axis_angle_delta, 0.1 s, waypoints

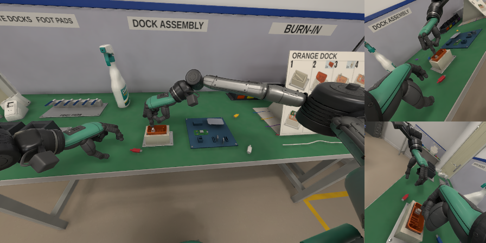R 506 -2 85, -2 28 -96, 15 95 27, 0, tips 22 44 81, 17 47 124, 6 44 75, -10 41 67, -22 39 59. L 450 137 59, 15 -31 -94, -77 56 -31, 52, tips 15 -13 124, 24 -80 125, 6 -81 125, -10 -40 66, -21 -39 59. Base. Head -14 33. Camera 144 -21 392, 74 -20 -64, -23 -97 3

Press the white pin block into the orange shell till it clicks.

right position: 0.0 0.0 -0.5; thumb: 0.0 0.0 0.0; index: 0.0 0.1 0.0; middle: 0.0 0.0 0.0; ring: 0.0 -0.1 0.1; little: 0.0 0.0 0.0
left position: 0.0 0.1 0.0; rotation: 0.12 0.98 -0.14 0.2; gripper: 5.2; thumb: 0.0 0.1 0.0; index: 0.0 0.0 0.0; middle: 0.0 -0.1 0.0; ring: 0.0 0.1 0.0; little: 0.0 0.0 0.0
base: 0.0 0.0 0.0
head: 0.1 0.0
